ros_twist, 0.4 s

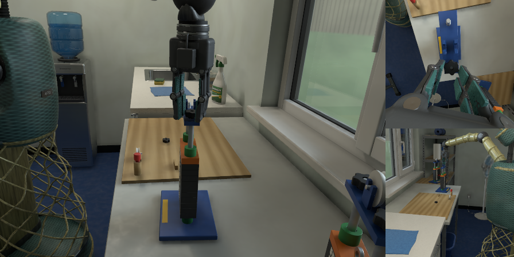R 913 -396 315, 1 0 -100, 100 -3 1, 34. Base. Camera 1065 -972 494, -23 91 -35, 97 26 4

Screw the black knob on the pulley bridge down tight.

twist: {linear: {x: 0.029, y: 0.018, z: 0.000}, angular: {x: -0.02, y: -0.01, z: 2.11}}
gripper: {position: 0.034}
cmd_vel: {linear: {x: 0.000, y: 0.000}, angular: {z: 0.000}}
